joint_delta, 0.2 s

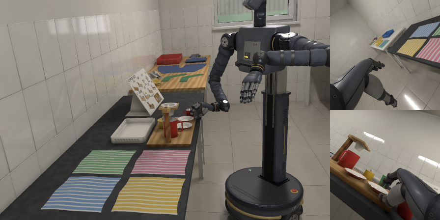R joints -1 34 -62 103 -80 -82 114, 429 -199 45, 80 -22 -56, 51 -25 82, 20, tips 16 27 124, 23 63 125, 6 63 125, -10 40 66, -21 39 59. L joints 74 72 -76 122 35 -78 78, 551 358 284, 24 10 -97, -88 -39 -26, 96, tips 15 12 123, 21 -104 125, 4 -106 126, -13 -106 122, -28 -104 102. Torso joints 766. Base. Camera 1585 1309 706, -50 -81 -31, -83 55 -8

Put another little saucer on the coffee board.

R490499495505493493496516t498483501i500500500m500500499r500500500l500500500 L500499500500500499500499t500500500i500498500m500500500r500501500l500499499 B500500500
